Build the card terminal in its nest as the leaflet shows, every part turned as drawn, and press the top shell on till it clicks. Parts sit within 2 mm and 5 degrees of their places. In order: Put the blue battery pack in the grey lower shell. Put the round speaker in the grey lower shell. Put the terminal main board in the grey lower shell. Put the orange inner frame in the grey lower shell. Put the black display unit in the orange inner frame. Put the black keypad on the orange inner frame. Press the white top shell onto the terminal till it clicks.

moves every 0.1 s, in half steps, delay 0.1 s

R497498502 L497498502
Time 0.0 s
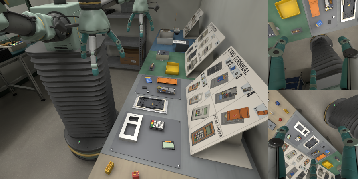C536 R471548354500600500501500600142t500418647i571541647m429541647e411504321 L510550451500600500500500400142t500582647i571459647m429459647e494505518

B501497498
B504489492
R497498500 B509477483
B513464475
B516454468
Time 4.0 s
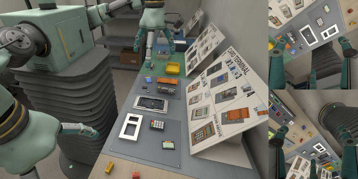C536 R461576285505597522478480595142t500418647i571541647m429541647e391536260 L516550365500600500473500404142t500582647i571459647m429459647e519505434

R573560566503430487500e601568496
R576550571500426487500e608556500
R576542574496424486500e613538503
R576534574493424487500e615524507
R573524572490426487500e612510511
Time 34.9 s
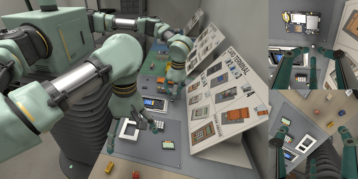C536 R493588313500600500400500510142t500418647i571541647m429541647e441536266 L547612382500600500596500528027t500522647i519489646m481489647e525545449

L499540502500524500500
L499534502
L499526502
L497518503
L497512503
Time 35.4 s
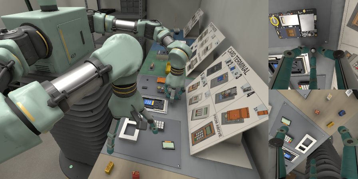C536 R493588313500600500400500510142t500418647i571541647m429541647e441536266 L547618382500600500598500518027t500522647i519489646m481489647e525548448

hold
hold
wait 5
L499498504
hold
hold
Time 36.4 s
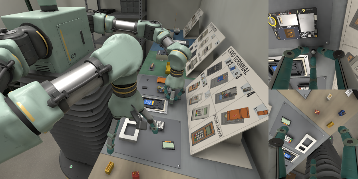C536 R493588313500600500400500510142t500418647i571541647m429541647e441536266 L547619382500600500598500518027t500522647i519489646m481489647e525549448

Lt500495500i497502501m504502500
hold
Lt500495500i496502500m505502500
Lt500495500i495503500m505503500
Lt500495500i495503500m505503500
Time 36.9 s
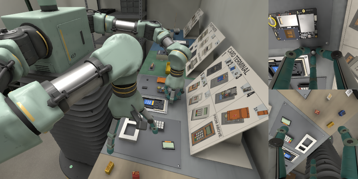C536 R493588313500600500400500510142t500418647i571541647m429541647e441536266 L547619382500600500598500518017t500516647i515491647m486492647e525549448

Lt500495500i495503500m505503500
Lt500500499i495503500m501501500
Lt500497499i496502498m504503498
Lt500494497i492504495m508505495
Li493504495
L499496502
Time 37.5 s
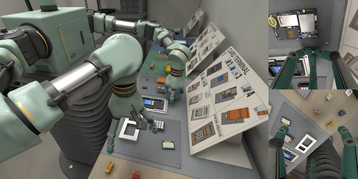C536 R493588313500600500400500510142t500418647i571541647m429541647e441536266 L547619382500600500598500518005t500510645i509495645m491495645e525549448

L497492503t500497499i494503497m506503497
L497486503t500497498i493503496m507504496
L497476503t500496498i492504496m508504496
L499470502t500495497i491504495m509505495
L499468502
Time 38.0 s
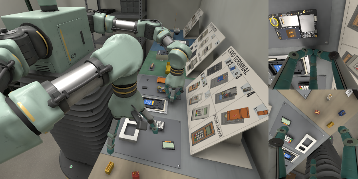C536 R494588313500600500400500510142t500418647i571541647m429541647e441536266 L547617382500600500598500518004t500510645i509496645m491496645e525547449

L499474502
hold
hold
L497494503
hold
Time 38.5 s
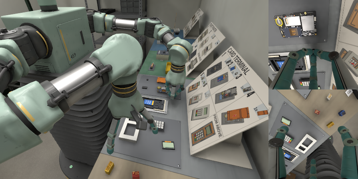C536 R494588313500600500400500510142t500418647i571541647m429541647e441536266 L547614382500600500598500518004t500510645i509496645m491496645e525545449

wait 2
L499490502
L496484502500502500500
L483472496500508500500
L463466488500518500500
L431468478500540500500
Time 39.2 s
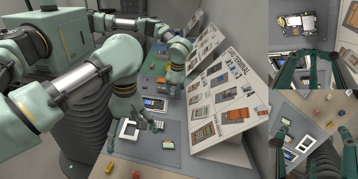C536 R494588313500600500400500510142t500418647i571541647m429541647e441536266 L546611382500600500599500515004t500510645i509496645m491496645e525543449

L402478465500558500500
L390494461500566500500
L395506462500562500500
L422516473500544500500
L450524486499528502500
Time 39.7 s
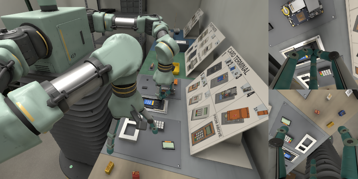C536 R493588313500600500400500510142t500418647i571541647m429541647e441536266 L528610375500600500598500479004t500510645i509496645m491496645e525542445

L474524494499514502500
L490520500
L494510501
hold
hold
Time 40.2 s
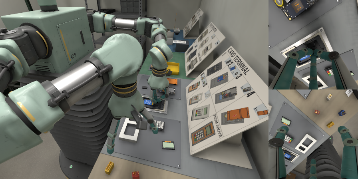C536 R494588313500600500400500510142t500418647i571541647m429541647e441536266 L525613374500600500596500473004t500510645i509496645m491496645e525544444

hold
L499504502
L500508503
L500512503
L499512504
L497510503
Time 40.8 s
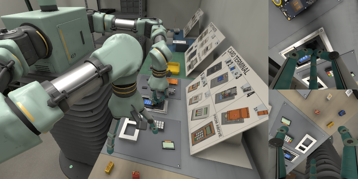C536 R493588313500600500400500510142t500418647i571541647m429541647e441536266 L525615374500600500596500473004t500510645i509496645m491496645e525545444

L497508503
hold
L499502502
hold
hold
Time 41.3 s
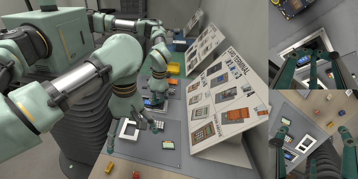C536 R493588313500600500400500510142t500418647i571541647m429541647e441536266 L525616374500600500596500473004t500510645i509495645m491496645e525546444

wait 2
Lt500495498i492504496m508504496
Lt500499499i497501498m503501498
Lt500504501i502498500m498498500
Lt500506502i504497501m496497501
Lt500506502i505496502m495496502
Lt500506502m497497501
L497494503t500505502i502499501m499499501
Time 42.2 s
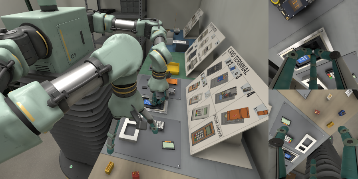C536 R493588313500600500400500510142t500418647i571541647m429541647e441536266 L525616374500600500596500473013t500514646i513493646m487493646e525546444

L497488503t500502500
L499470504t500499500
L502448507
L518432525
L546426555500496500500
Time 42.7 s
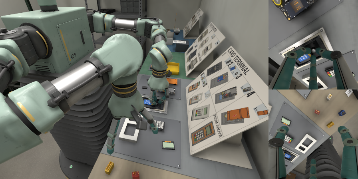C536 R493588313500600500400500510142t500418647i571541647m429541647e441536266 L526612374499600500596500473015t500516647i514492647m487492647e525542445

L575436589
L595456612500494500500
L601476620500494500500
L595490612500494500500
L577500593500494500500
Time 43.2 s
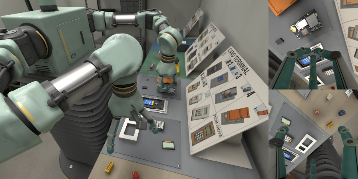C536 R494588313500600500400500510142t500418647i571541647m429541647e441536266 L540603390500600500597500476015t500516647i514492647m487492647e526536461

L554508567
L533512542
L517514524
L507510511
L501506506
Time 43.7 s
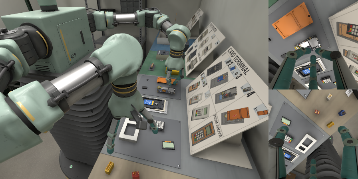C536 R493588313500600500400500510142t500418647i571541647m429541647e441536266 L549605401499600500598501478015t500516647i514492647m487492647e525536467

hold
hold
hold
L496504502t500504500i503498500m497498500
L493510502t500512500i510494500m489494500
L492516501t500520500i517490500m482490500
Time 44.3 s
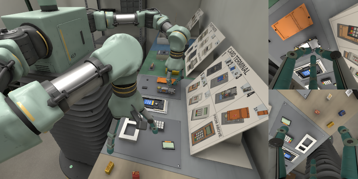C536 R493588313500600500400500510142t500418647i571541647m429541647e441536266 L549606401499600500598501478018t500517647i515492647m486492647e525537467

L492518501t500522500i520488500m479488500
L492518501
L493518502
L493520502
L495520503t500501500
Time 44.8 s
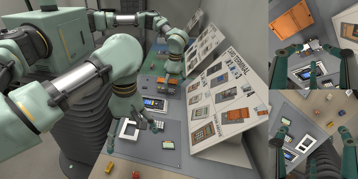C536 R493588313500600500400500510142t500418647i571541647m429541647e441536266 L548610401499600500598500478066t500541647i535479647m464479647e525539467

L496520502
L496520502
L499520502
L499520502
L499516502
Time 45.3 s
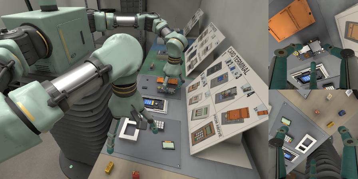C536 R493588313500600500400500510142t500418647i571541647m429541647e441536266 L548614401499600500598501478068t500542647i536479647m463479647e525542467

L499512502
hold
L497502503
hold
hold
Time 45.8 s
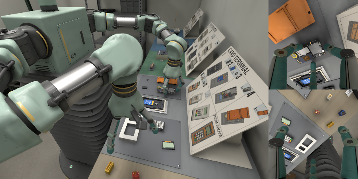C536 R493588313500600500400500510142t500418647i571541647m429541647e441536266 L548616401499600500598501478068t500542647i536479647m463479647e525543466

hold
L497498500t500495500i496502500m504502500
Lt500488500i489506500m511506500
Lt500487500
Lt500487500i489507500m511507500
Lt500499499i497501499m503501499
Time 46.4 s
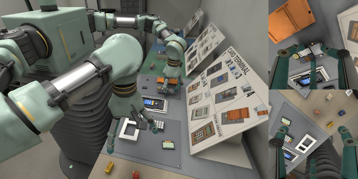C536 R493588313500600500400500510142t500418647i571541647m429541647e441536266 L548616401499600500598501478049t500529647i531483648m469484648e525543466

Lt500499498i493503497m507503497
Lt500493497i490505496m511506496
L500494503t500491498i489506496m512506496
L497488503t500491498i487506496m513507496
L497480503m514507496
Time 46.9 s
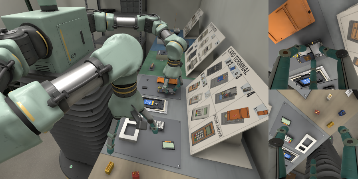C536 R494588313500600500400500510142t500418647i571541647m429541647e441536266 L548616401499600500598501478044t500527646i527485646m472485647e525543466

L497472503t500491497
L499468502i487507496
L499470502
L499478502
hold
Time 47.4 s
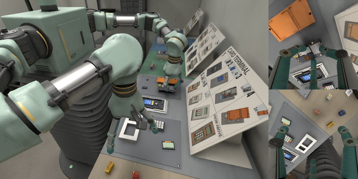C536 R493588313500600500400500510142t500418647i571541647m429541647e441536266 L548611401500600500598500478043t500527646i527485647m472485647e525540467

hold
hold
hold
L497488500
L493480497
L473474476500498500500
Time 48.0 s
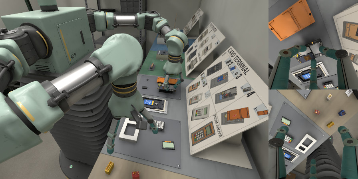C536 R494588313500600500400500510142t500418647i571541647m429541647e441536266 L548610401500600500598500478043t500527646i527485647m472485647e525539467

L449474449
L420480415500496500500
L397486389
L386496380498496499500
L388504384498496499500
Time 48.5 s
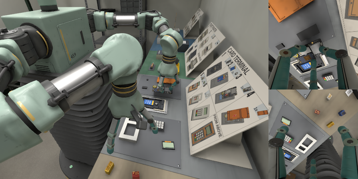C536 R493588313500600500400500510142t500418647i571541647m429541647e441536266 L534607386500600500598500480043t500527646i527485647m472485647e526539456

L412516411
L441524442
L469526472499498502500
L486520489
L494512498
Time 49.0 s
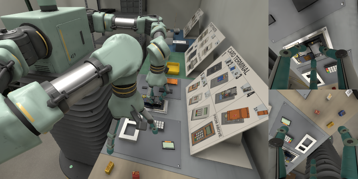C536 R493588313500600500400500510142t500418647i571541647m429541647e441536266 L523611374500600500598500482043t500527646i527485647m472485647e525543445

hold
hold
hold
hold
L499502502
L499508502
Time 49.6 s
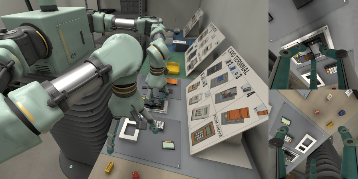C536 R493588313500600500400500510142t500418647i571541647m429541647e441536266 L523612374500600499598500482043t500527646i527485647m472485647e525543445

L499510502
L496512502
L497508503
L497508503
hold
